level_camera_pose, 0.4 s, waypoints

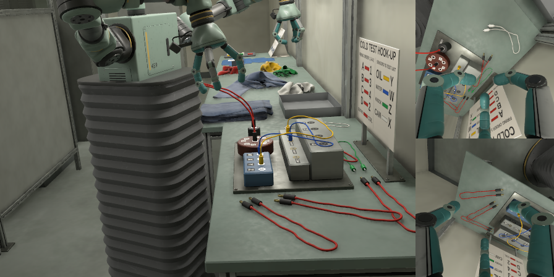R 17 195 1098, 21 97 -16, 15 13 98, 100, tips 0 -58 147, 50 29 147, -50 29 146. L 320 174 1760, 10 99 -3, 47 -2 88, 35, tips 0 26 132, 22 -13 133, -23 -13 132. Base. Camera 561, -2 29 96, 100 8 0
R504549524521597484515513598100t500500500i500500500m500500500 L580544690510599497547498588035t500500500i500500500m500500500 B500500500

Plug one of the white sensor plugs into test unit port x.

L583563702505600498491502600035
